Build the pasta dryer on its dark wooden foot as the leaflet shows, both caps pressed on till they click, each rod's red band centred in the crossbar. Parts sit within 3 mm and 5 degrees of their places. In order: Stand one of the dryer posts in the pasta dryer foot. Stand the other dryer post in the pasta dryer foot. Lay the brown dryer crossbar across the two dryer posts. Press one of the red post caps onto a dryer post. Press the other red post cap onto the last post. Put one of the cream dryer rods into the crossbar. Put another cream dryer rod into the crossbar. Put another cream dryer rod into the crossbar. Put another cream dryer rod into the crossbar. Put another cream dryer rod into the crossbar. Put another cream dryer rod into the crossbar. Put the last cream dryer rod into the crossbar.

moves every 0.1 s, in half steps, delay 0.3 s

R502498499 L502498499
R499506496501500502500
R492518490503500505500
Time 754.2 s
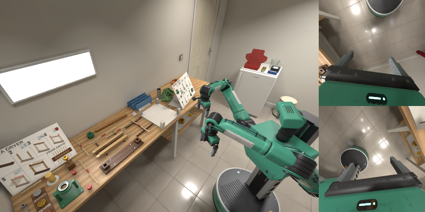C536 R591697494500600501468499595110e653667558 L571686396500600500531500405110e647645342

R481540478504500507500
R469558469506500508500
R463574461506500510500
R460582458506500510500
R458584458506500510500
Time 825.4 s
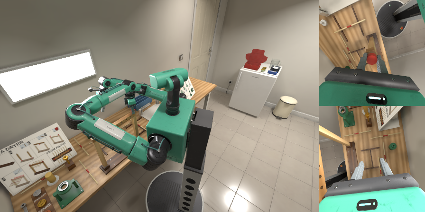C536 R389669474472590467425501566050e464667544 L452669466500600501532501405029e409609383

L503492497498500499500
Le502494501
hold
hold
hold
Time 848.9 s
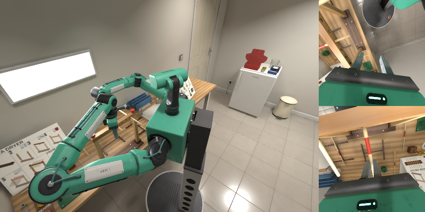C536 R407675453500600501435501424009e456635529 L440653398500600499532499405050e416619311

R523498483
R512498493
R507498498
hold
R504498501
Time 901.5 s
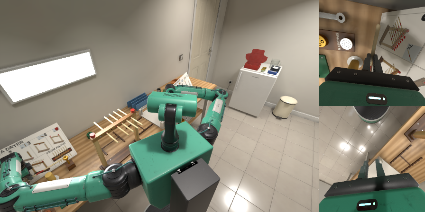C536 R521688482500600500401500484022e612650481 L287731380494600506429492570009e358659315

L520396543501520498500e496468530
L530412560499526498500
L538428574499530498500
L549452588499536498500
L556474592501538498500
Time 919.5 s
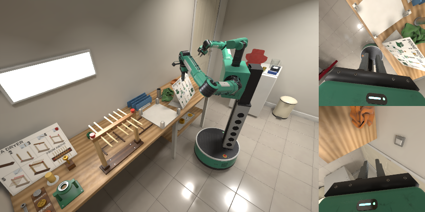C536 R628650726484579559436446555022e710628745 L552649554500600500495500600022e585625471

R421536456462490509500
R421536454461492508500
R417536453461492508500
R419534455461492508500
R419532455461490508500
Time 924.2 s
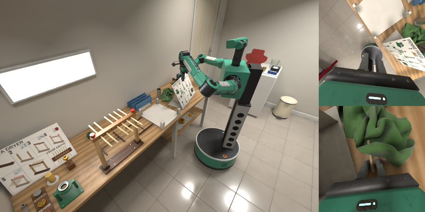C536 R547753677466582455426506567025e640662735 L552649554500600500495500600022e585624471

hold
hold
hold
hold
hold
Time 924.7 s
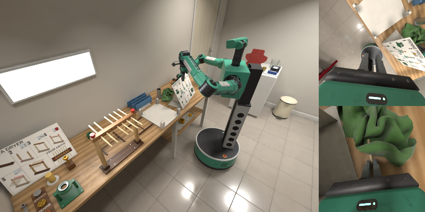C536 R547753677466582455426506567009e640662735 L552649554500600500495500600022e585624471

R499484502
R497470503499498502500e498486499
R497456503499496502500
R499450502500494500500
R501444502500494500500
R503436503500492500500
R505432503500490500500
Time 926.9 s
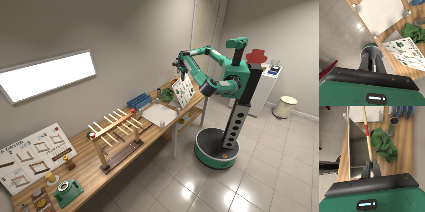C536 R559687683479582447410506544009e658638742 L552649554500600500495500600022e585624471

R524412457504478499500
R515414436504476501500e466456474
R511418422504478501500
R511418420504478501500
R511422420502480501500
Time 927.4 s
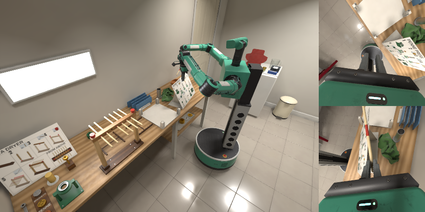C536 R567664678488583446404505529009e661630742 L552649554500600500495500600022e585624471

R511422422500482500500e459456460
R510424426500486500500
R510430432502488501500
R509448451502490501500
R506466469500494500500
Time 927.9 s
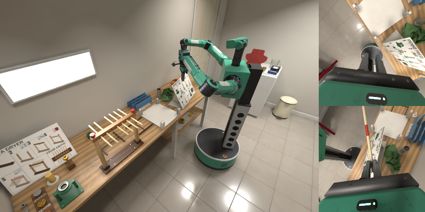C536 R569641656498585447401504510009e649616731 L552649554500600500495500600022e585624471

R506482485
hold
R504498501
hold
hold
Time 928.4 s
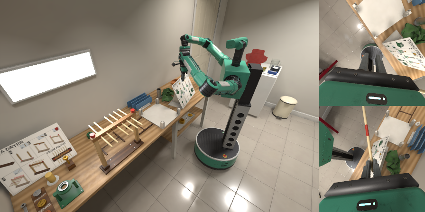C536 R570633648500585447400504505009e645612726 L552649553500600500495500600022e585624471

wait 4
R504498501
hold
hold
hold
B501501500
B502504501
B505508502
B508512502
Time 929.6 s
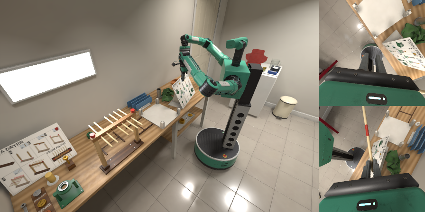C536 R570633649500585447400504506009e645612726 L552649554500600500495500600022e585624471

B511517503
B513521504
B516525505
B519529506
R502498499 B521534506
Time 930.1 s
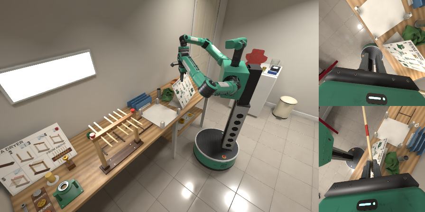C536 R566633644501585447400504505009e640612722 L548649549500600500494500600022e581624466

B523537507
B526541508
B527543508
B530548509
B532551510
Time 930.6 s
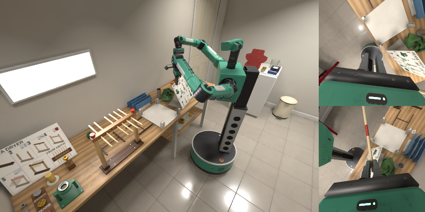C536 R548633627502585447400504503009e618612705 L533649532500600500491500600022e567624448

B534553510
B534555510
B536558511
B537560512
B538561512
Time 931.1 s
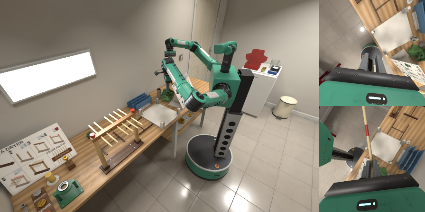C536 R527633605504585447400504499009e597612687 L514650509500600500488500599022e552624428

B539563512
B540564512
B541566512
B541566512
B541567513
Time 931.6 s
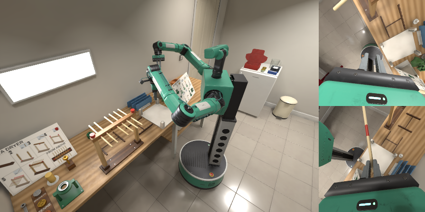C536 R499633573506585448400504495009e565612658 L490649476500600500484500599022e532624397

B541566513
B541566512
B541565512
B541565513
B540564513
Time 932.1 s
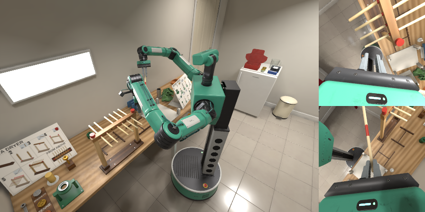C536 R469633536508585448401504491009e532612625 L465650440500600500480500598022e510624363

B539563512
B538561511
B536558511
B534555510
B533553510
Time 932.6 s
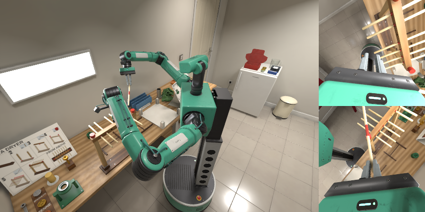C536 R442633500511585448401504486009e501612591 L442649404500600500475500597022e491624328

B533552510
B530548509
B528544508
B526542508
B523537508
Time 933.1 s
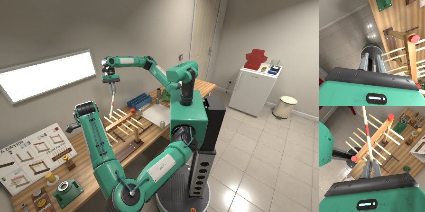C536 R418633465513585449402504482009e471612556 L423649368500600500472500596022e473624293

B521533507
B519530506
B516526504
B514522504
B512518503
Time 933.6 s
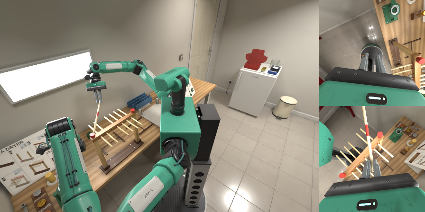C536 R404633442514585449402504480009e455612535 L411649346500600500469500595022e464624273

B508513503
B505508502
B502504501
hold
hold
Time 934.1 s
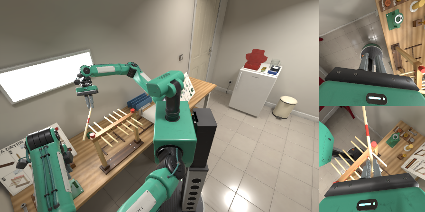C536 R397634431515585450402504478009e448612526 L405650334500600500468500595022e460624263

hold
hold
hold
hold
hold
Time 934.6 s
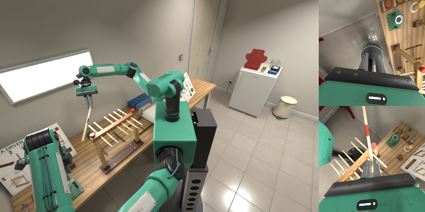C536 R397633431515585449402504478009e448612526 L406649334500600500468500595022e460624263

R498496516498496501500
R491496535497492503500
R480498559495488505500
R473502578494482507500e506526522
R465510590494480507500e504528522
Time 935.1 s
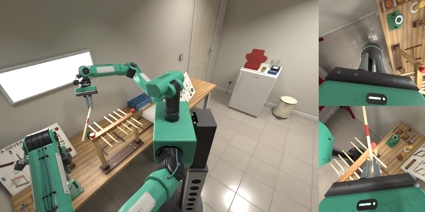C536 R396633432515585449403503476009e448614527 L405649334500600500468500595022e460624263

R461516593494478507500e500530516
R457526590496478507500e491532510
R454536585498476506500e484532500
R452548578499476504500e477532492
R450558571499476504500e471532484
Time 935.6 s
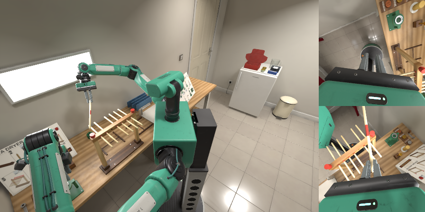C536 R388635451519583447407497462009e450619532 L405649334500600500468500595022e460624263

R450568561502474501500e466534474
R454574550504474499500e456532463
R458582534505474497500e454536456
R464584519505476495500e451534450
R474578505505480495500e453528450
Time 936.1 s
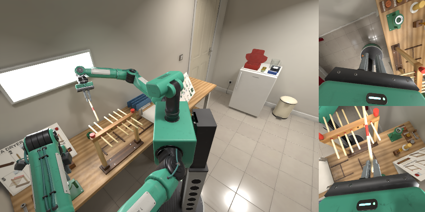C536 R375648471527582450418493443009e444628530 L405649334500600500468500595022e460624263

R483564495505482495500
R497542489503486497500
R507524488501490498500
R508510492500494500500
R505504497
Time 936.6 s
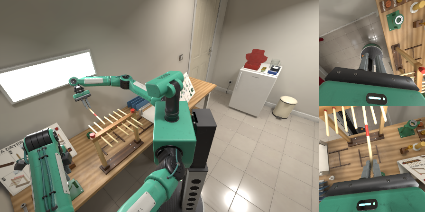C536 R366670475541582461432499427009e433636519 L405649334500600500468500595022e460624263

hold
hold
hold
hold
hold
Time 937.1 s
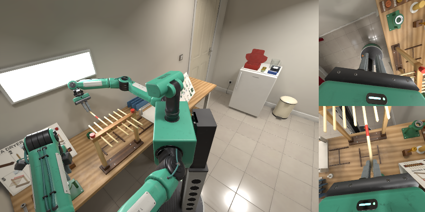C536 R366672474543582462435499424009e433637519 L405649334500600500468500595022e460624263

hold
hold
R504498499
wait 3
R510498494500500500505
R516498488
R518496486
R518496488
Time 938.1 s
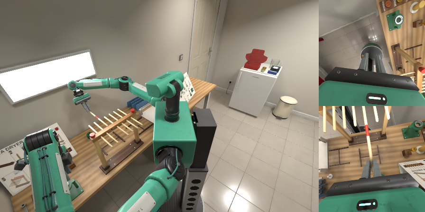C536 R367672473543582462435499424009e433637519 L405649334500600500468500595022e460624263

R520498487
R521498483
R524498481
R527498478
R531498475e506496508
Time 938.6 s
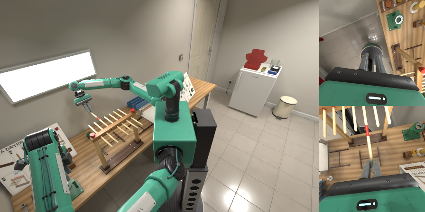C536 R371672470543582463435499424009e435637522 L405649334500600500468500595022e460624263

R536498473e510494511
R542498468
R548498461
R551498458
R553498458
